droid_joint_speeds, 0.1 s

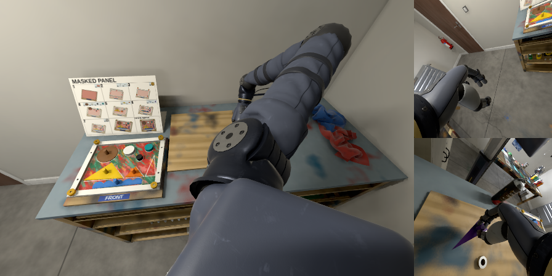R joints 49 116 -98 87 140 -78 -150, 112 -596 973, 1 0 -100, -15 99 -1, 9, tips 15 35 124, 23 59 125, 6 59 125, -10 42 56, -22 42 51. L joints 72 108 -50 110 112 -73 -14, 375 481 1242, 0 0 -100, -94 34 0, 34, tips 15 -22 124, 24 -72 126, 6 -71 125, -10 -40 66, -22 -39 60. Torso joints 790. Base. Head -68 49. Camera 79 -73 1498, 25 -61 -75, -93 -38 0

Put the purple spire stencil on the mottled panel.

[-0.07, -0.09, 0.63, 0.59, -0.32, -0.08, 0.55, 1.00, 0.000, 0.000, 0.000, 0.000, 0.000, 0.000, 0.000, 0.000, 0.000, 0.000, 0.000, 0.000, 0.000, 0.000, 0.000, 0.00, 0.00, 0.01, 0.01, 0.00, 0.00, 0.01, 0.64, 0.000, 0.000, 0.000, 0.000, 0.000, 0.000, 0.000, 0.000, 0.000, 0.000, 0.000, 0.000, 0.000, 0.000, 0.000, 0.000, 0.000, 0.000, 0.00, 0.00, 0.00]
